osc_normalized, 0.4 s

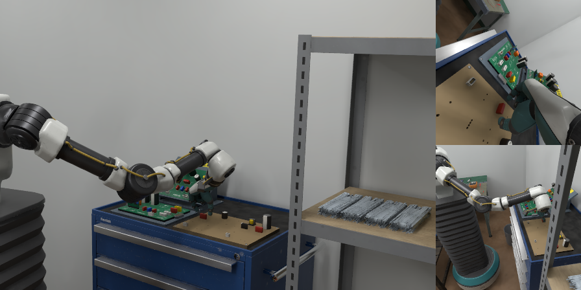R 544 -475 31, 34 -6 -94, 26 97 4, 25, tips 15 19 125, 15 75 125, 6 43 74, -10 40 66, -21 39 60. Base. Camera -1160 -1129 590, 93 33 -18, 34 -94 3

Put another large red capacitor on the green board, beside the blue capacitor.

[0.001, 0.002, -0.076, 0.000, 0.000, 0.000, 0.63, 0.001, 0.035, 0.000, 0.001, -0.025, 0.000, 0.000, 0.000, 0.000, 0.000, 0.000, 0.000, 0.000, 0.000, 0.000, 0.000, 0.000, 0.000]
